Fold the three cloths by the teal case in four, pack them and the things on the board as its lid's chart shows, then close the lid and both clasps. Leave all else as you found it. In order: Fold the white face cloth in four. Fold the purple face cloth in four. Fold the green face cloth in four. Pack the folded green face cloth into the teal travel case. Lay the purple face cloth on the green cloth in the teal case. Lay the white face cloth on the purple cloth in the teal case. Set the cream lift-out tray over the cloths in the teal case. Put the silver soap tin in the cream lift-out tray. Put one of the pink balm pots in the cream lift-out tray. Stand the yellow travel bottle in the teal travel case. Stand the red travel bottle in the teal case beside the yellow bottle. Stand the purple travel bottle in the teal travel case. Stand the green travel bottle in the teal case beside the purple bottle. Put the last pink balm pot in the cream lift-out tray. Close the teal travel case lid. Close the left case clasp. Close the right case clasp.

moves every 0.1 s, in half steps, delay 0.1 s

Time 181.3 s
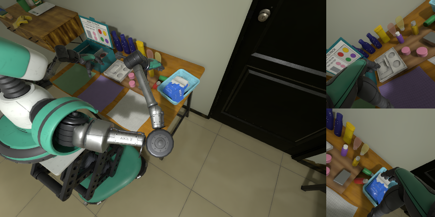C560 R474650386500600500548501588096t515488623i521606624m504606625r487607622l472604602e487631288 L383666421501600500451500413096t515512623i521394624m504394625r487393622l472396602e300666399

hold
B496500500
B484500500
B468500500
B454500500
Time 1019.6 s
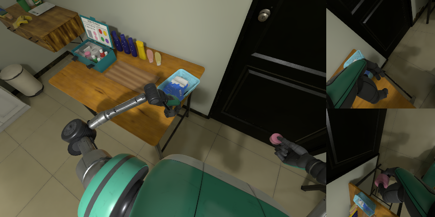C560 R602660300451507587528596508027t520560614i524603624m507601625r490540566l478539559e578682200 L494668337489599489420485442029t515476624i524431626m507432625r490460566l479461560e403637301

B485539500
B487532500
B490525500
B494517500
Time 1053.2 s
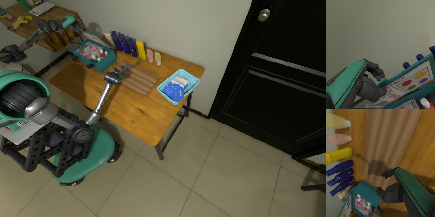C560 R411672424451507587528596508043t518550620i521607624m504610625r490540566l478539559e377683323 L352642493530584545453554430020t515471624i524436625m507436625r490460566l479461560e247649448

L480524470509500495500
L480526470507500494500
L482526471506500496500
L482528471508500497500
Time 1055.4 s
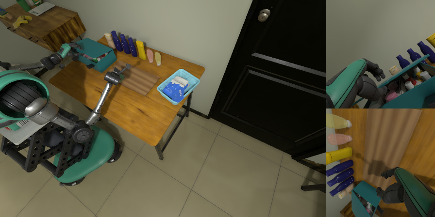C560 R411672424451507587528596507043t518550620i521607624m504610625r490540566l478539559e377683323 L339669473542565563464576446019t515470625i524436625m507436625r490460566l479461560e223663429

hold
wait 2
L498500499
L498504499
L499508497501500498500t500499499
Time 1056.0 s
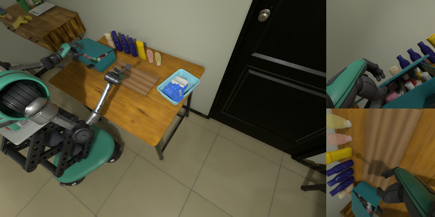C560 R411672424451507587528596507043t518550620i521607624m504610625r490540566l478539559e377683323 L339668473542565563464576446019t515470625i524436625m507436625r490460566l479461560e223663429

L497510497503500499500e496498498
L497510497503500499500e496498498
L496510498503500497500e497500497
L497512497
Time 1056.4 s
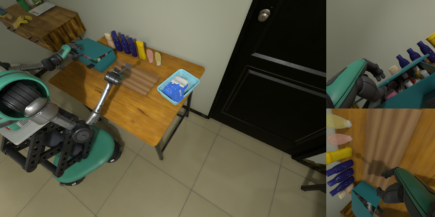C560 R411672424451507587528596508043t518550620i521607624m504610625r490540566l478539559e377683323 L339670473543564564464577447019t515470624i524436625m507436625r490460566l479461560e223663428

L497512497503500499500
L499512497503500499500
L499512497503500499500
L499510497503500499500
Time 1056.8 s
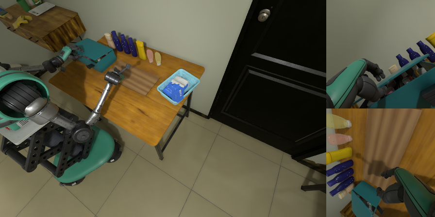C560 R411672424451507587528596507043t518550620i521607624m504610625r490540566l478539559e377683323 L338673472544562565465578448019t515470624i524436625m507436625r490460566l479461560e222664427

L499510497503500499500
L498510499503500499500
L498512499t500500501
L499512497502500496500
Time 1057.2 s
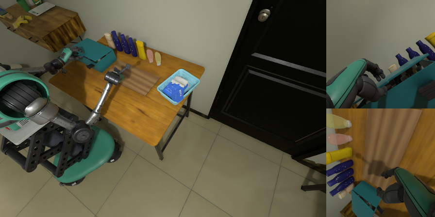C560 R411672424451507587528596507043t518550620i521607624m504610625r490540566l478539559e377683323 L338675472544561566466579450019t515470624i524436625m507436625r490460566l479461560e222665426

L499512497503500497500
L498510499
L498510499503500499500t501498499
L498512499
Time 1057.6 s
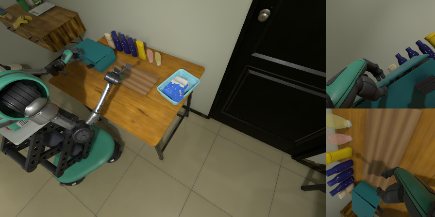C560 R411672424451507587528596507043t518550620i521607624m504610625r490540566l478539559e377683323 L338678472545559567467581451021t515471625i524436625m507436625r490460566l479461560e222666424

L500512500t500498499
L500510500503500499500
L501508498
hold
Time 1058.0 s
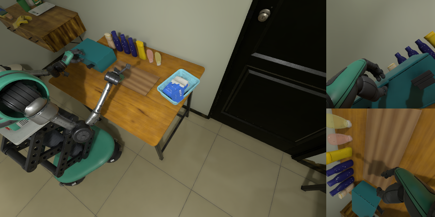C560 R411672424451507587528596507043t518550620i521607624m504610625r490540566l478539559e377683323 L338680472546558568468582452019t515470624i524436625m507436625r490460566l479461560e222666424

Lt500501500
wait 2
R500496504503496497500t498480504i503496502m502493500 L496498498t500504500i500496500m500496500
R500492511505490493500t497474504i503490502m502487500 L495498496t500510500i500491500m500491500
R500488520509482489500t498478503i502488501m501486500 L495500491t500514500i500486500m500486500
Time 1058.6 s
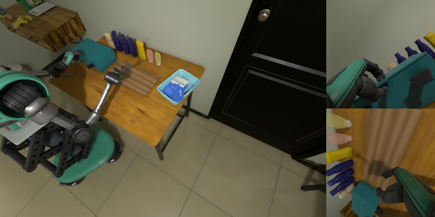C560 R411671425450507586529595509049t517541623i523604625m506606625r490540566l478539559e378682324 L338681472546557568468582453023t515472624i524434625m507434625r490460566l479461560e222666423

R498486525511478485500i500489500m500488500 L494500489t500517500i500483500m500483500
R497484527511476483500i500490499m500488500 L492500488497500501500t500518500i500482500m500482500
R497484527512476481500i500489500m500488500 L489500489t500517500i500484500m500484500
R496484529514476482500i500488500m500488500 L491500492t500511500
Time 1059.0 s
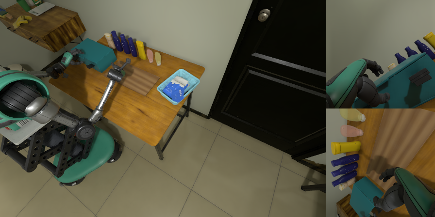C560 R410669429439507579536591520051t515525624i524591625m506591625r490540566l478539559e382681327 L337681470546558568468582452059t515490624i524416625m507416625r490460566l479461560e220666422

R494486530513478484500i500487500m500488500 L491498492
R492486529513478484500i500488500m500488500 L492498492
R493488527513476484500i500499500m500499500 L492500492
R492488529511476483500t501514497i499496499m500495498r500500498l501500499 L492500494497502501500
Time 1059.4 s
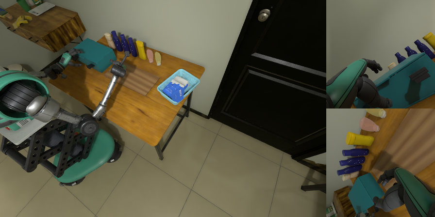C560 R409666435427507568542584535036t515525624i524575625m506576625r490540566l478539559e387679332 L335681468545558568468581452080t515501624i524406625m507406625r490460566l479461560e219665422

R492488529511478483500t500499500i500496500m500496500r499500500l501500500 L492500494
R489488530512478481500t500505498i500494499m500495499r500500499 L493498497
R488490529512478481500t501513496i499490498m500491498r500501498l500500498 L494500499
R486490529513478479500t500497501i500501500m500501500r500500501l500500501 L494500499
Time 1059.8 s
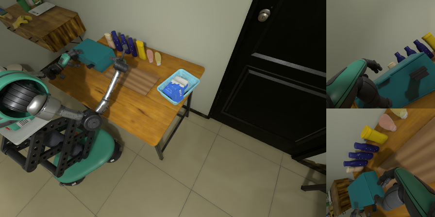C560 R407664441418512555544575550027t515529623i523570625m506571625r490540565l479539559e391676338 L333681467546559566467581451080t515501624i524406625m507406625r490460566l479461560e217664422

R486490529513480479500t500501500i500499500m500498500r499500500l500499500 L494500499
R483488530513480479500t499487503i501504502m500503502r500500502l500500502 L491500501
R483488530513480479500r500500501 L491500501499500502500
R480490531512478481500m500501501 L490502502
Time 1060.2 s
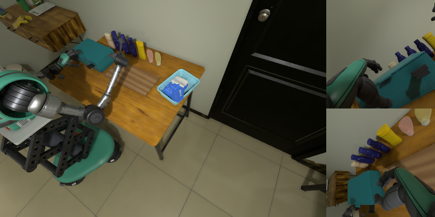C560 R403662446412519543545563563022t515531623i523568625m506568624r490540565l479539559e393674344 L332681467546559566467581451080t515501624i524406625m507406625r490460566l479461560e215663421

R480490531512478481500 L490502502e493490506
R478490532513480479500 L490504502
R478492532513480479500 L488502502498500499500
R476494531513480479500 L488502503
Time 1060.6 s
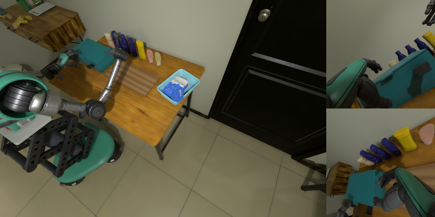C560 R399661452409529531542550575030t515524624i524570626m506570625r490540566l479539560e395671351 L330682467545560566466580451080t515501624i524406625m507406625r490460566l479461560e214662422

R476494531513480479500 L488504503
R476494531511480479500 L490504504499500502500
R475496533511480479500 L488504503
R473496534511482479500 L487504505
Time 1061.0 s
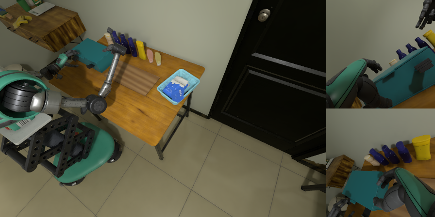C560 R394660459411540521536537586031t515524625i524570626m506569625r490540566l479539560e396667357 L327683468545560566466580450080t515501624i524406625m507406625r490460566l479461560e212660422

R473498532511484479500 L488504503
R483498519508490486500
R495498507502496494500
L500498500
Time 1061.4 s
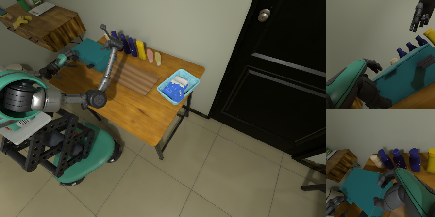C560 R389660465415550514530526592031t515524625i524570626m506569625r490540566l479539560e396664363 L325683469545561565466579450080t515501624i524406625m507406625r490460566l479461560e210658422

hold
R497500501501500498500
R487500514506492492500 L497500503
R476500527510486482500 L492502503499498502500
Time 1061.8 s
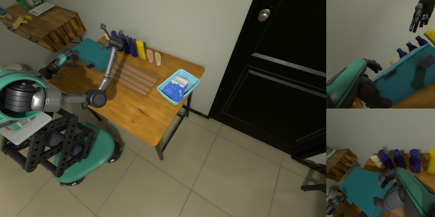C560 R390660465415551513530526592031t515524625i524570626m506569625r490540566l479539560e396664363 L325683469545561565466579450080t515501624i524406625m507406625r490460566l479461560e210658422

R470498535511482479500 L489504506
R467498536512482477500 L489504506
R468498534512482477500 L490502504
R468498534512482477500 L490502504
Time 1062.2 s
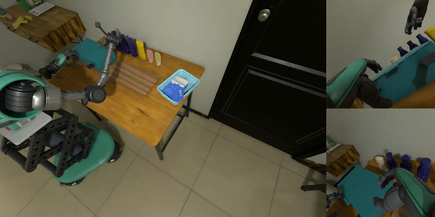C560 R383661472423563507520514597031t515524625i524570626m506569625r490540566l479539560e395660371 L323684470544561566466579449080t515501624i524406625m507406625r490460566l479461560e209657422

R469498532512480477500 L490502504
R467498532512482477500 L490504504
R468500530512482477500 L490502504
R468500530512482477500 L491502505
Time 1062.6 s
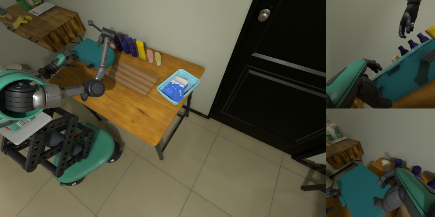C560 R378661478432573503509504599031t515524625i524570626m506569625r490540566l479539560e393657376 L321685471544561566466579449080t515501624i524406625m507406625r490460566l479461560e207655422

R470500531510482476500e496474524 L491500507
R468500530511484474500e501470522 L491500507
R469500528509484473500e500472522 L491500507
R469500528509484473500 L491502505
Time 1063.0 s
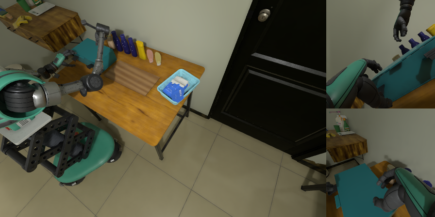C560 R372662484446584501496496600031t515524625i524570626m506569625r490540566l479539560e392652381 L319685472544561566466579449080t515501624i524406625m507406625r490460566l479461560e206654422

R468502530510484476500 L491502507
R468502530510484476500 L491500507
R469504528509484473500 L491502507
R468504525511484474500 L491502507
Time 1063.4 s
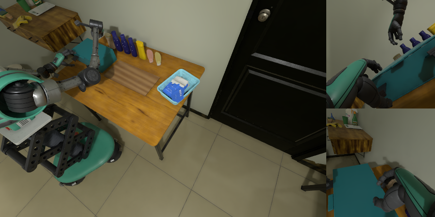C560 R366663490461592501483491598031t515524625i524570626m506569625r490540566l479539560e389647386 L317685474544561566466579449080t515501624i524406625m507406625r490460566l479461560e205652422

R468508523511484474500 L491500507
R471508522510484476500 L493500506
R472510519508482475500 L492502508
R476512516508484475500 L491502507
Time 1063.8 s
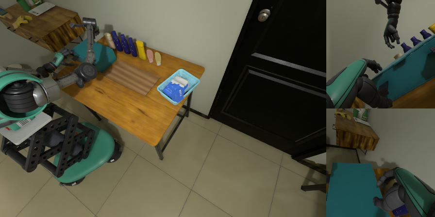C560 R360664495479598505469489595031t515524625i524570626m506569625r490540566l479539560e385643391 L315686475544561566466579449080t515501624i524406625m507406625r490460566l479461560e204651422

R477520514509486478500 L491500507
R480526511508488482500 L492500508
R484534506505492489500 L495500507
R492536503 L496500505
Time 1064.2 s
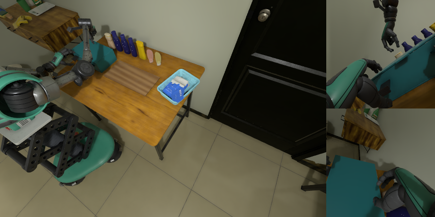C560 R356668499494599509457489590031t515524625i524570626m506569625r490540566l479539560e381642393 L314686477544561566466579449080t515501624i524406625m507406625r490460566l479461560e203649422

R497526501
hold
hold
hold
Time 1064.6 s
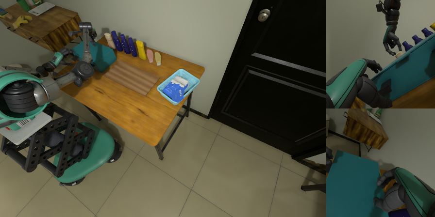C560 R355673499495599510456489589031t515524625i524570626m506569625r490540566l479539560e380644393 L313686478544561566466579449080t515501624i524406625m507406625r490460566l479461560e203649422

R501500498
hold
L500500500
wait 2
R500500500
R500504500
R500506500
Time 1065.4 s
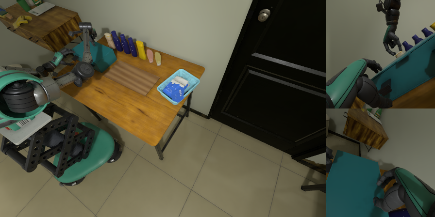C560 R355674499495599510456489589031t515524625i524570626m506569625r490540566l479539560e380644393 L313686478544561566466579449080t515501624i524406625m507406625r490460566l479461560e203649422

R500508500
R500508500
R500508500
R500508500
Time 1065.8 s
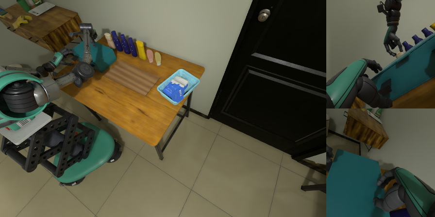C560 R355675499495599510456489589031t515524625i524570626m506569625r490540566l479539560e380645393 L313686478544561566466579449080t515501624i524406625m507406625r490460566l479461560e203649422

R500508500
R498508499
R498506499
R500506500
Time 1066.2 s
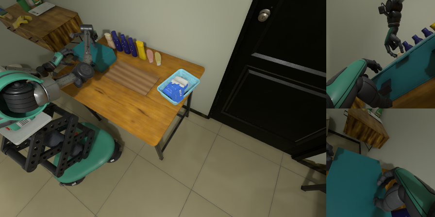C560 R355677499495599510456489589031t515524625i524570626m506569625r490540566l479539560e380645392 L313686478544561566466579449080t515501624i524406625m507406625r490460566l479461560e203649422

R501506498
R501508498
R500510500
R500512500
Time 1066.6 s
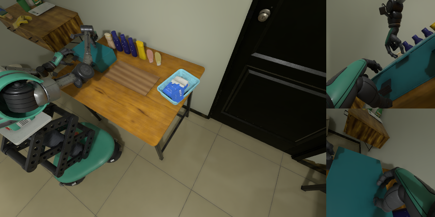C560 R355678499495599510456489589030t515525624i524570626m506569625r490540566l479539560e380646392 L313686478544561566466579449080t515501624i524406625m507406625r490460566l479461560e203649422

R500516500 L500502500
R500520500
R502522501
R501502503
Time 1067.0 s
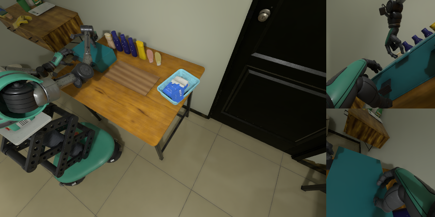C560 R355678499495599510456489589030t514525624i524570626m506569625r490540566l479539560e380646392 L313686477544561566466579449080t515501624i524406625m507406625r490460566l479461560e203649422

Rt501499501
hold
hold
hold
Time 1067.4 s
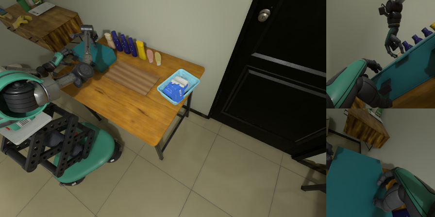C560 R355678499495599509456490589031t515524625i524570626m506569625r490540566l479539560e379646393 L313686477544561566466579449080t515501624i524406625m507406625r490460566l479461560e203649422

hold
R498504499498500499500
R498506499496500498500
R500508500494500498500t501499500
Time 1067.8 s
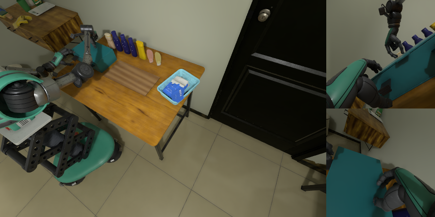C560 R355678499496600509456490589030t515525625i524570626m506569625r490540566l479539560e379645393 L313686477544561566466579449080t515501624i524406625m507406625r490460566l479461560e203649422

R500508500494500498500
R500510500494500498500
R499510502494500498500t501499500
R498510499494500498500t501498500
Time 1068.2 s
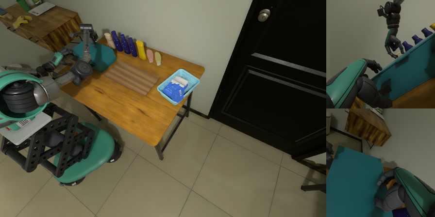C560 R355678499497600505456495590030t515525624i524570626m506569625r490540566l479539560e378643394 L313686477544561566466579449080t515501624i524406625m507406625r490460566l479461560e203649422

R498512499494500498500
Re501492503
R500510500
hold
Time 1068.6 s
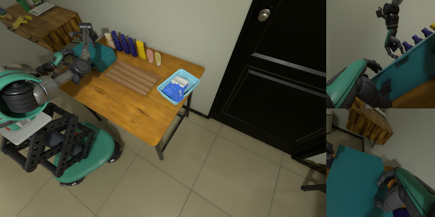C560 R355679499499600502456498590030t514525624i524570626m506569625r490540566l479539560e377641395 L313686477544561566466579449080t515501624i524406625m507406625r490460566l479461560e203649422

hold
R500512500
Rt502497501
R500514500e510500498
R500516500e512500497
R501518498e508504497
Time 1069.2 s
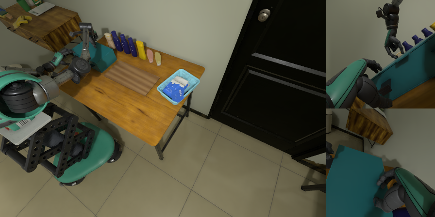C560 R355679499499600502456498590030t515524624i524570626m506569625r490540566l479539560e378640396 L313686477544561566466579449080t515501624i524406625m507406625r490460566l479461560e203649422

R501520498
hold
hold
L503502503
L503502508
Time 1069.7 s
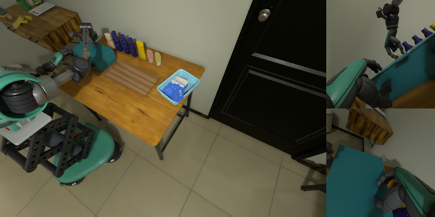C560 R355679499499600502456498590030t514525624i524570626m506569625r490540566l479539560e379639396 L313686477544561566466579449080t515501624i524406625m507406625r490460566l479461560e203649422

L504500510
Rt503496502 L506500511
L508500512
L508500512
